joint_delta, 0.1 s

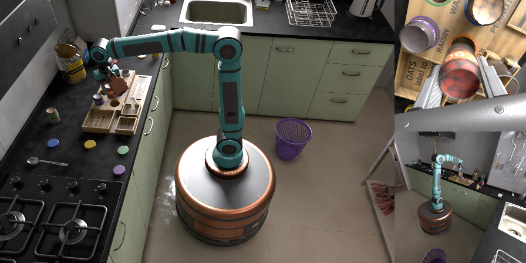R joints -95 1 100 0 78 -125, 13 606 944, 0 0 -100, 64 -76 0, 45. Base. Camera -1121 21 1953, 68 9 -73, 15 -99 2

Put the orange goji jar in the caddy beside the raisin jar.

R499500532501471490498 B500500500
